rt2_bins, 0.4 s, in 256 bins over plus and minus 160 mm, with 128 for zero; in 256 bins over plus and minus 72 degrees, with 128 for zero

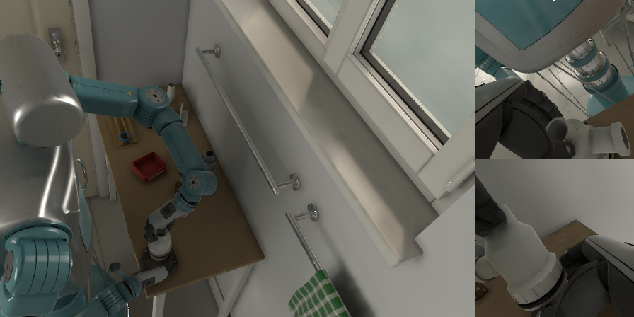R 338 -59 780, 36 88 -31, 93 -38 0, 51, tips 15 12 124, 20 78 125, 4 79 125. L 337 -51 896, 0 0 -100, 96 30 0, 32, tips 15 -23 124, 21 -69 126, 4 -70 125. Base. Camera 184 -605 1949, 34 56 -76, 93 -31 19

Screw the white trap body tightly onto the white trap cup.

0 128 128 128 128 128 128 158 128 128 128 128 128 128 128 128 128 129 128 128 128 128 72 211 128 128 128 128 128 128 128 128 128 128 128 128
